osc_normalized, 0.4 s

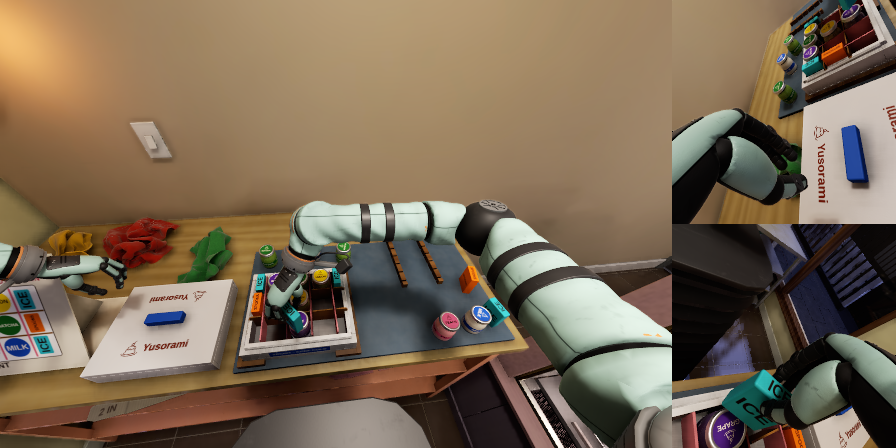R 323 66 191, 0 0 -100, -63 77 0, 15, tips 12 24 105, 18 51 106, 3 52 106. L 411 456 203, 0 0 -100, -58 81 0, 15, tips 13 -25 104, 18 -53 106, 3 -54 105. Base. Camera 101 -7 645, 72 -8 -69, -10 -99 1

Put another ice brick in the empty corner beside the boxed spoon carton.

[0.054, 0.401, -0.009, -0.001, 0.007, -0.687, 0.99, 0.000, 0.000, 0.000, 0.000, 0.000, 0.000, 0.000, 0.000, 0.000, 0.000, 0.000, 0.000, 0.000, 0.000, 0.000, 0.62, 0.000, 0.000, 0.000, 0.000, 0.000, 0.000, 0.000, 0.000, 0.000, 0.000, 0.000, 0.000]
